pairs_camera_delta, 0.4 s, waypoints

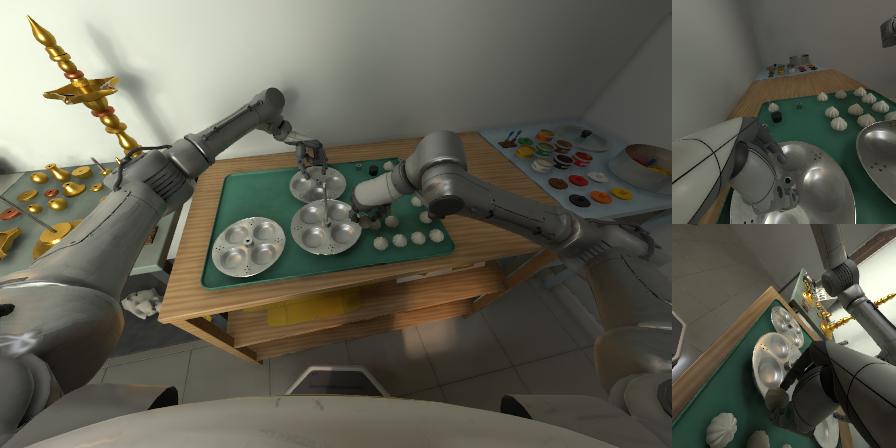R 76 -13 574, 0 40 91, -100 2 -1, 14, tips 15 30 134, 16 72 136, 7 48 70, -11 46 62. L -68 -169 744, 19 86 47, -89 36 -29, 24, tips 14 -23 135, 17 -78 136, 7 -47 80, -11 -43 71. Camera 535, 0 -63 -78

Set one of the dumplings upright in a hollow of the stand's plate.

R: position x=-51 y=+19 z=+0 rotation rx=-0.6 ry=-8.7 rz=-10.3 grip=-14 thumb thumb_x=-2 thumb_y=+7 thumb_z=-2 index index_x=+1 index_y=-6 index_z=-2 middle middle_x=+0 middle_y=+0 middle_z=+0 ring ring_x=+0 ring_y=+0 ring_z=+0 | L: position x=-2 y=-4 z=+14 rotation rx=+0.5 ry=-0.3 rz=+0.3 grip=+1 thumb thumb_x=+0 thumb_y=+0 thumb_z=+0 index index_x=+0 index_y=+0 index_z=+0 middle middle_x=+0 middle_y=+0 middle_z=+0 ring ring_x=+0 ring_y=+0 ring_z=+0
